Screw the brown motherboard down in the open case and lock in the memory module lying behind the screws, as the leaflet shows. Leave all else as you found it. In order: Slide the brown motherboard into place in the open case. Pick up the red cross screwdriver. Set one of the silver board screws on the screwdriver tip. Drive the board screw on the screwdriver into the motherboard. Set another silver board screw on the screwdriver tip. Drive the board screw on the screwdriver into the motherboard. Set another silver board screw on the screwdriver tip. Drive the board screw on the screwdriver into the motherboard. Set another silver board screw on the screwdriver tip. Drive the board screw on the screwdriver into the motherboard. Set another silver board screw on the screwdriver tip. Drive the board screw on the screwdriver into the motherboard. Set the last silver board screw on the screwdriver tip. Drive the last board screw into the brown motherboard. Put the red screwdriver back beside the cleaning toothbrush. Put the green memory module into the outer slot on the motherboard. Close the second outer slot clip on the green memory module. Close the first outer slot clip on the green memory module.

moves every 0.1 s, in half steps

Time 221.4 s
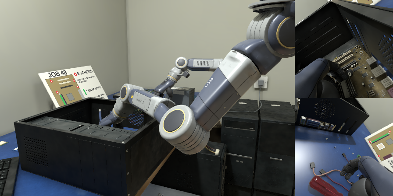C513 R520581544500600500406500467047t515516624i524578625m507578625r490541566l479539560e620533540 L467595467505599511591500458041t515481625i521425626m505425626r487434621l472431609e524550380

Li500500499r500497500
Li500501500
Lm500501500
hold
hold
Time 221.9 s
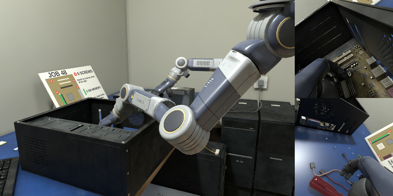C513 R520581544500600500406500467047t515516624i524578625m507578625r490541566l479539560e620533540 L467595467505599511591500458042t515482625i522425626m505425626r487431621l472430609e524550380

R503510499 L502480496
R503522499 L500458496
R503532499500502500500 L499440493r500498500l500497500
R503538499 L499428493t500499500r500495500l500494500e475474496
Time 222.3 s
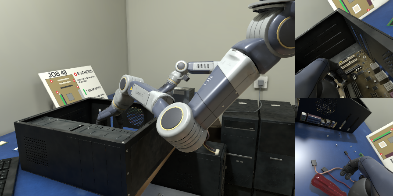C513 R520587544500600500405500467047t515516624i524578625m507578625r490541566l479539560e620535539 L467585466505599511591500458042t515482625i522425626m505425626r487430621l472428609e523549379

R503538499 L497424492e471468496
R503536499 L498426490m499501499
R503532499 L498436490t500499500
R503526499 L499448493
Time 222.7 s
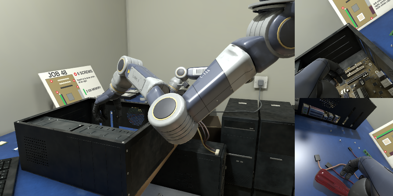C513 R521595544500600500405500467047t515516624i524578625m507578625r490541566l479539560e619539537 L466570465505599511591500458041t515481625i522425626m504426625r487426621l472424609e518543378

R503520499 L500460496
R501514498 L500470496
R501508498
L503496499
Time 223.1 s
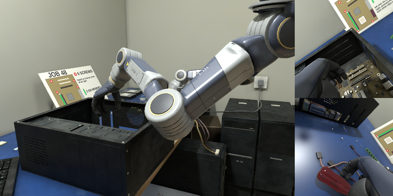C513 R521598544500600500405500467047t515516624i524578625m507578625r490541566l479539560e619540536 L466565464505599511591500458040t515481625i522425626m504426625r487426621l472424609e516541378

hold
hold
Rt500504501i500496500m500496500 L501498498
Rt500512501i500488500m500488500
Ri500488500m500488500
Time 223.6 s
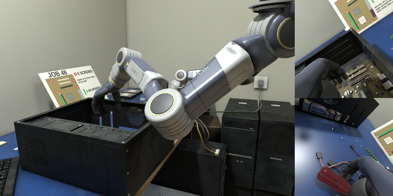C513 R521598544500600500405500467033t515522625i524571626m507570625r490541566l479539560e619540536 L466565464505599511591500458040t515481625i522425626m504426625r487426621l472424609e516540378

Rt500508500i500492500m500493500
Rt501511497i499494498m500495498r500500499l500500499
Rt503527491i498487496m499489495r500500497l500500498
Rt505540481i497479492m499482491l501500497
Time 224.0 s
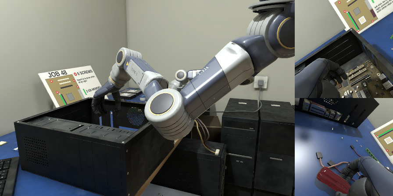C513 R521598544500600500405500467024t515528624i524567625m506565624r490540564l479539558e619540536 L466565464505599511591500458040t515481625i522425626m504426625r487426621l472424609e516540378

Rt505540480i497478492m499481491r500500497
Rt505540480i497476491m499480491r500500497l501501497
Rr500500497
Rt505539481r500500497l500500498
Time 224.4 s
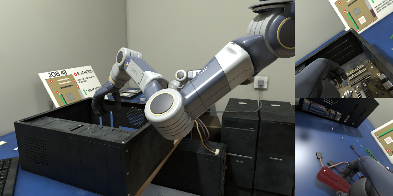C513 R521598544500600500405500467022t515529624i524567625m507565625r490540561l479540555e619540536 L466565464505599511591500458040t515481625i522425626m504426625r487426621l472424609e516540378

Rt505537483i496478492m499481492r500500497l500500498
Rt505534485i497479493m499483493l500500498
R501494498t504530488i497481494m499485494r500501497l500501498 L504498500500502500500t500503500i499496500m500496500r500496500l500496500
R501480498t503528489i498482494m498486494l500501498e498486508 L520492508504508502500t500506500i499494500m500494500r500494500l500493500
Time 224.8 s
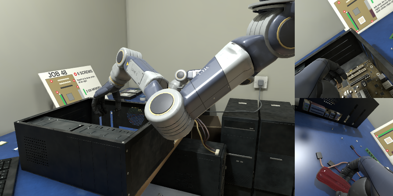C513 R520597544500600500405500467023t515529624i524567625m507565625r490541558l479540552e619540536 L466565465505599511590500457043t515482625i521424626m504424625r487424621l472422609e516540378

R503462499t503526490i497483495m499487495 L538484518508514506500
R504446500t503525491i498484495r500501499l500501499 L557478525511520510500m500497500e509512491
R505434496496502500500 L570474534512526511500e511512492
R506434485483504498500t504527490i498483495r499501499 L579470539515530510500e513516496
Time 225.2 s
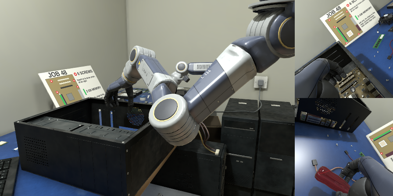C513 R521585543500600497405499468022t515528624i524567625m507564625r490542557l478542551e620536539 L479560472500598519581511443052t515487625i521420626m504420625r487420621l472417609e518543376

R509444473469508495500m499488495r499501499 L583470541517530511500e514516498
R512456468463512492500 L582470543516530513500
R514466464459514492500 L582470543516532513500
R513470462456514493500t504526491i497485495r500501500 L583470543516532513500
